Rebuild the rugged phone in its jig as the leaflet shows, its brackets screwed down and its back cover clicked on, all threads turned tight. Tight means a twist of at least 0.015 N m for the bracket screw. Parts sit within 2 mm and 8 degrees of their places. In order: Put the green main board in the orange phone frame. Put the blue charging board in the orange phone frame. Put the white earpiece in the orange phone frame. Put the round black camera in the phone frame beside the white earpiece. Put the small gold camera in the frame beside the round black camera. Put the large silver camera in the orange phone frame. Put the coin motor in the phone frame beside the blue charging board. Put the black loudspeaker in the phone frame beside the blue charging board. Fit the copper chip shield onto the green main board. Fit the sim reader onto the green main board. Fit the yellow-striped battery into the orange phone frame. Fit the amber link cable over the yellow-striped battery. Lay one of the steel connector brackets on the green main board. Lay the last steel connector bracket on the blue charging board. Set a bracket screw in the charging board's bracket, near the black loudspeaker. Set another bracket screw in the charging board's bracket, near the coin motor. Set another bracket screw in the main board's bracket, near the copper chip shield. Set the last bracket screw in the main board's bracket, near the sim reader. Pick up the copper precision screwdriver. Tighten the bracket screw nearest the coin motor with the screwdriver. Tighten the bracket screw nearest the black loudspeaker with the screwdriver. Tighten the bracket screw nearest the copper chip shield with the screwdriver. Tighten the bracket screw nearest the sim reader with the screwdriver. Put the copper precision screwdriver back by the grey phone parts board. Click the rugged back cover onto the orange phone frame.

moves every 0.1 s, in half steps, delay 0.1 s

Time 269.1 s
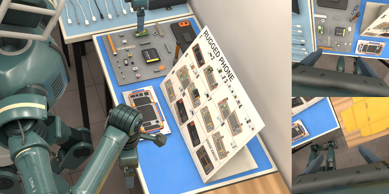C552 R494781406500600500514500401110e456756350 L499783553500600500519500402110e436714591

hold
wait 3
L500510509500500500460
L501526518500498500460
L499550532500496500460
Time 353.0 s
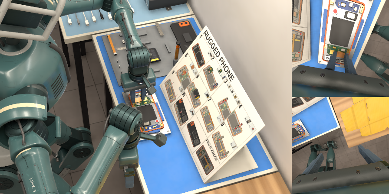C552 R494781407500600500514500401110e456756350 L501836505501600500405501470024e475781576

hold
L500506500500500500495
L500510500
L500514500
L500518500
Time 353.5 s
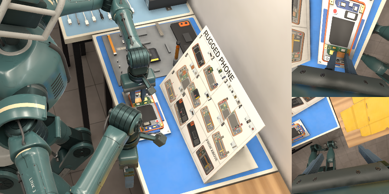C552 R494781407500600500514500401110e456756350 L501836505501600500405501470024e475781576

hold
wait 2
L500508500
L500504500500500500510
L500502500500500500503
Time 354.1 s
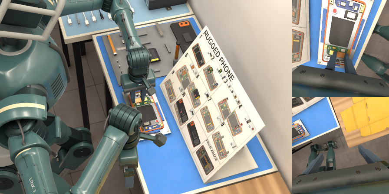C552 R494781407500600500514500401110e456756350 L501836505501600500405501470024e475781575

hold
L500490500
L498480506
L493476532
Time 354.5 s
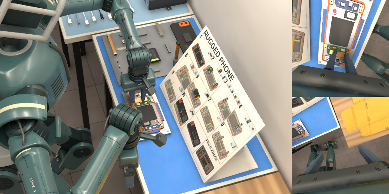C552 R494781407500600500514500401110e456756350 L501834505501600500405501470027e475780576

L488482562500500500497
L483490589
L478496606
L474500611e417480580
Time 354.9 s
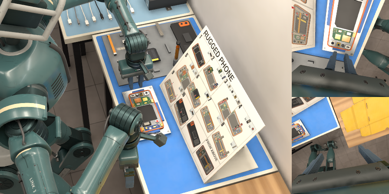C552 R494781407500600500514500401110e456756350 L499832520501600500405501470024e468778586

L475500613e411474575
L476500614
L476500614
L475500611
